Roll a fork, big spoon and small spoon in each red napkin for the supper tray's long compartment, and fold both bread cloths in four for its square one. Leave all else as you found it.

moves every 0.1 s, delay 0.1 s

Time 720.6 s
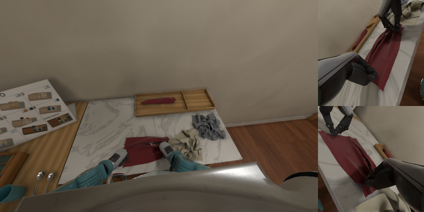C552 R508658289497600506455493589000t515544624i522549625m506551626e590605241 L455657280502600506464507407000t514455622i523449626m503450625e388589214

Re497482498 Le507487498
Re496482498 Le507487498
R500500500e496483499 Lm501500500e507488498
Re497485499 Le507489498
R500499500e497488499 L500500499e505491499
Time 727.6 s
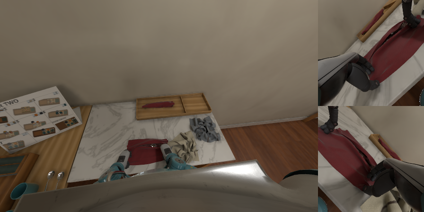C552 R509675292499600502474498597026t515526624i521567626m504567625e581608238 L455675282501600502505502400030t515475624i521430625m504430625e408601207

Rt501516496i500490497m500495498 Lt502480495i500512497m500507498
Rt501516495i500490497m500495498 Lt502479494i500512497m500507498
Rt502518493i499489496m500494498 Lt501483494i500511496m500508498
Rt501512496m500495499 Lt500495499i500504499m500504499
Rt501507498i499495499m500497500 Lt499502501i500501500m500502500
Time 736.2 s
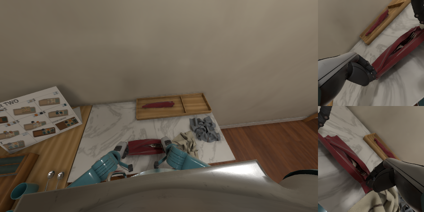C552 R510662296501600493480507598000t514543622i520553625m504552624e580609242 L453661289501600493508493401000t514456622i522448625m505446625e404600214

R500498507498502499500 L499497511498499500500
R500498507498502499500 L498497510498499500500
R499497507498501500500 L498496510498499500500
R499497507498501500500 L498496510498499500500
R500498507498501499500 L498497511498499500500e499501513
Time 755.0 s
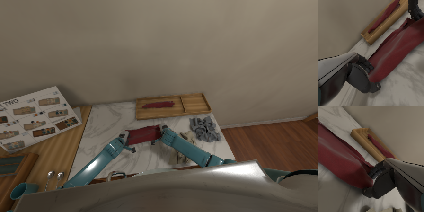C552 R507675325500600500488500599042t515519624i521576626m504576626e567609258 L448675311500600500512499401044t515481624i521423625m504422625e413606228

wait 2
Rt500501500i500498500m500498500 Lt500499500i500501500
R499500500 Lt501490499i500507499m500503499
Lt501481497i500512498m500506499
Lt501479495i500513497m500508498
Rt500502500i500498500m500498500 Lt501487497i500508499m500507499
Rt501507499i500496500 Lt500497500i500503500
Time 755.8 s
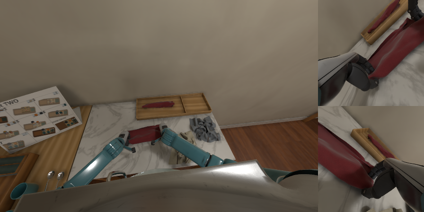C552 R507675325500600500488500599042t515518625i521575625m504575625e567609258 L448675311500600500512499401021t516467622i521434623m504428624e413606228

Rt501516497i500490498m500495499 Lt499505502i500499501m500502501
Rt502521495i500486497m500493498 Lt499506502i500498501
Rt501515496m500493498 Lm500501501
Rt500506498i500495499m500495499 Lt500504501i500498501
Rt499498502i500501501m500498501 Lt500506502i500496501m500499501
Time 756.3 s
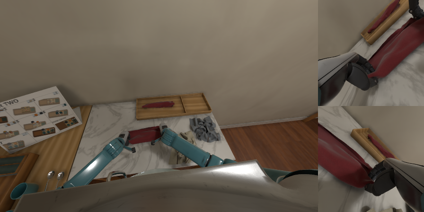C552 R507675325500600500488500599012t517537621i521562623m504568624e567609258 L448675311500600500512499401019t515468623i521435624m504432625e413606228

Rt499494502i500503501 Lt500508502i500495501m500497501
Rt499494502i500503501 Lt500507501m500497500
Ri500501501 Li500497500
Rt500497501i500501501
Rt500497501i500501501 Li500499500
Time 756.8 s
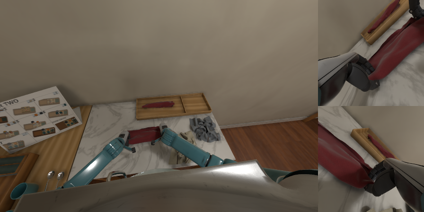C552 R507675325500600500488500599018t515532623i521564625m504566625e567609258 L448675311500600500512499401032t515477624i521430625m504430625e413606228

Lt500498500i500501500m500501500
Rt500498501i500501500 Lt500494499i500503500
Rt500497501i500502500m500502501 Lt501486497i500508498m500504499
Rt500496501i500503501 Lt502480494i500512497m500506498
Rt500496500i500503500m500502500 Lt501486497i500509498
Rt500497500i500502500m500501500 Lt500496500i500502500m500503500
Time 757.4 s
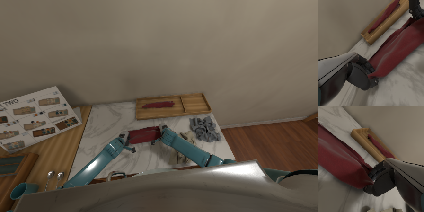C552 R507675325500600500488500599024t515528624i521567625m504567625e567609258 L448675311500600500512499401014t516465622i521437624m504433624e413606228

Lt499504502i500498501
Lt499506502i500498501
Rt500502500i500499500m500498500 Lm500500501
Rt501506499i500497499 Lt500504502i500499501
Rt501513497i500492498m500496499 Lt500506502i500497501m500499501
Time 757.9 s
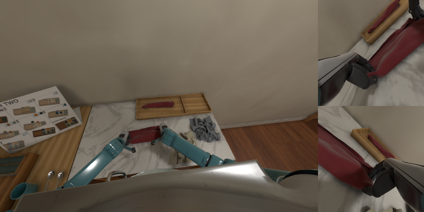C552 R507675325500600500488500599028t515525624i521568625m504568625e567609258 L448675311500600500512499401012t516464622i521438624m504436624e413606228

Rt502518495i500489497m500494498 Lt499508502i500496501m500498501
Rt501512497i500492499m500496499
Rt500503500i500498500 Lm500498500
Rt499497502i500501501
Rt499496502i500502501 Li500499500
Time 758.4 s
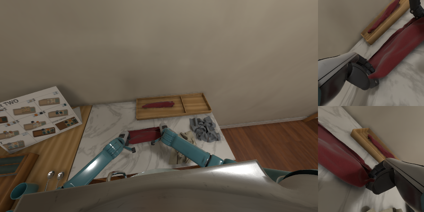C552 R507675325500600500488500599005t517541621i521559623m504562624e567609258 L448675311500600500512499401023t515472625i521434625m504434626e413606228

Rt499497501 Lt500498500i500501500m500502500
Rt500497501m500500501
Rt500495501i500502501m500501501 Lt500496499m500501500
Rt500493501i500504501m500502501 Lt501491498i500504499m500502499
Rt500496501i500501500m500500501 Lt501489497i500506499m500503499
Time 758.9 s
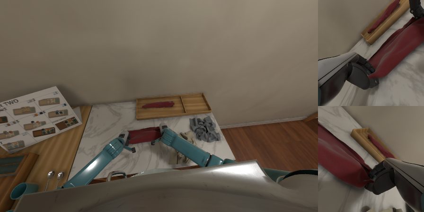C552 R507675325500600500488500599012t516535623i521561625m504562625e567609258 L448675311500600500512499401021t515471625i521435625m504435625e413606228

Lt501485495i499510497m500505498
Rt500502500m500499500 Lt502484494i499511496m500506498
Rt500507499i500496500m500498499 Lt501490497i500507498m500504499
Rt501511497i500493498m500497498 Lt501492497i500506498
Rt502518494i499488496m500494497 Lt502484493i500512496m500505498
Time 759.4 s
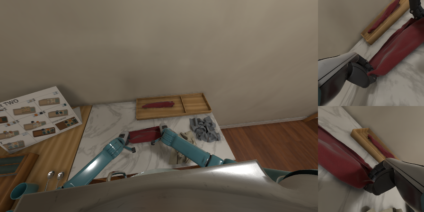C552 R507675325500600500488500599014t515533624i521562625m504562625e567609258 L448675311500600500512499401002t516458621i521442624m504440623e413606228

Rt502521491i499486495m501492497 Lt502482492i499514495m500506498
Rt503524488i499484493m501491496 Lt503477489i499517493m500508497
Rt503524488i499483493 Lt503477488i499518492
Rt503525488i499482492m500492497 Lt503476488i499519492m501508497
hold
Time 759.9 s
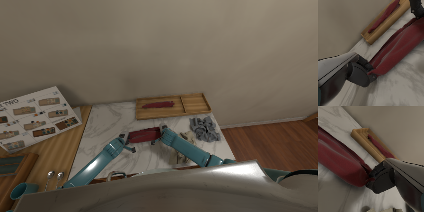C552 R507675325500600500488500599001t516542622i520557624m505557623e567609258 L448675311500600500512499401000t517457621i522442624m504443623e413606228

Rt503525487i502480491m500492497 Lt503476488i497520492
Lt502476487i497521491m500506497
Rt503525487m501492497 Lt502475487
Ri502479491 Lm500507497
Rt503526487
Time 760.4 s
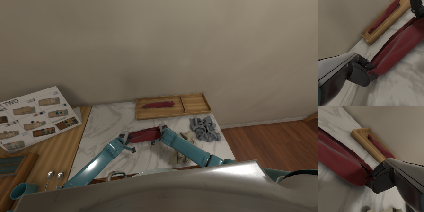C552 R507675325500600500488500599000t517542622i518558624m504556623e567609258 L448675311500600500512500401000t517455621i524442625m504446622e413606228

Lm501506498
Rm500491496 Li495522490
Ri500478490 Lt503476487
Rt502527486
hold
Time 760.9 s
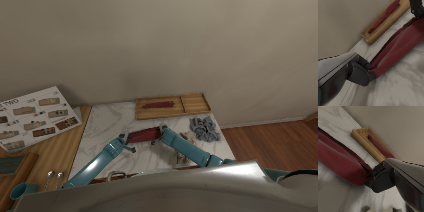C552 R507675325500600500488500599000t519542622i523558625m505555624e567609258 L448675311501600500512500401000t515454621i520440625m504447622e413606228

hold
Ri494478490
Rm500496498
hold
Ri496477490
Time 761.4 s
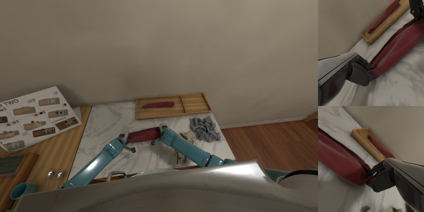C552 R507675325500600500488500599000t517545621i524558625m504550622e567609258 L448675311501600500512500401000t515454621i520440625m504447622e413606228

Rt503525487
Ri497476489
R500499500 L500500501
R500498500i500474488m501495498 L500499501
R500497500 L500497501
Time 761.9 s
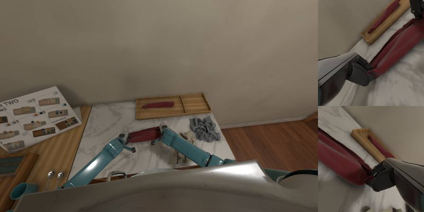C552 R507675325500600500488500599000t518546621i522560626m504549621e567609258 L448675312500600500512499401000t515454621i520440625m504447622e413606228

R500497500 L500496501e496498502
R500496500 L500495501
R499495500 L500495501
R499494500 L501495501
R500494500 L501495502
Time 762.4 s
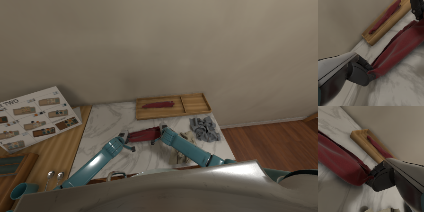C552 R506673325500600500488500599000t518546622i521560626m505549622e567609258 L448673312500600500512499401000t515454621i520440626m504447622e412605229

R500494500t502525486 L500494502
R500494500 L500493502
R500494501 L500493502
R500493501 L500493502
R499492501 L500492502
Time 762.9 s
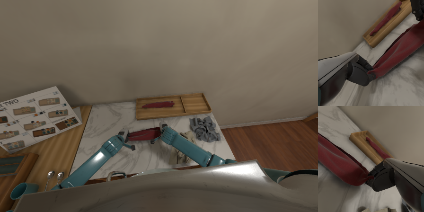C552 R506670325500600500488500599000t518546622i521560626m505549622e568609258 L449669313500600500512500401000t515454621i520440626m504447622e411605229

R499492500 L500492502
R500491500 L500492503
R501492500 L500492502
R500493500 L500493502
R500495500 L500494502
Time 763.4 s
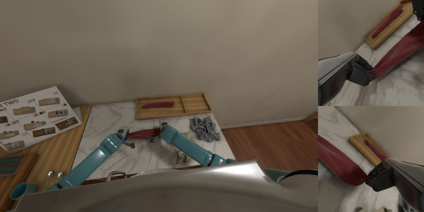C552 R506665325500600500488500599000t518546622i521560626m505549622e568609258 L449665314501600500512499401000t515454621i520440626m504447622e411605230

R500496500 L500496501
L500498500
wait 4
R500499501 L500499501
R500497501 L500498501
R501495501 L500496502
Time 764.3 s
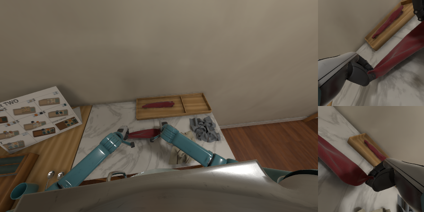C552 R506664325500600500488500599000t518546622i521560626m505549622e568609258 L449664315500600499512499401000t515454621i520440626m504447622e410605230

R501494500 L501494503
R502494500e505498504 L501492503
R501493501e505498504 L501492503
R501492502 L500492504
R501491501 L501492504
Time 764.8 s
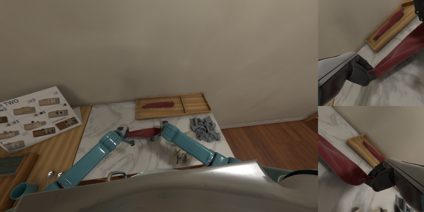C552 R507661326500600500488500599000t518546622i521560626m505549622e570609259 L449661316500600500512499401000t515454621i520440626m504447622e410604232

R502491501 L501492504
R502491501 L501492504
R501492502 L501491504
R501492502 L501491504
R501493501 L501492503
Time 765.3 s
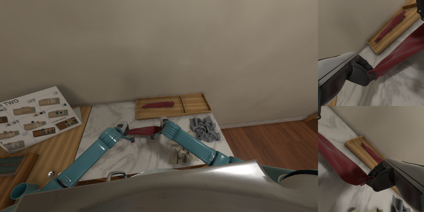C552 R507656326500600500488500599000t518546622i521560626m505549622e571608260 L449656318501600500512499401000t515454621i520440626m504447622e410604234

R501493501 L501494503
R501495501 L500496502
R501497500 L500497501
hold
hold
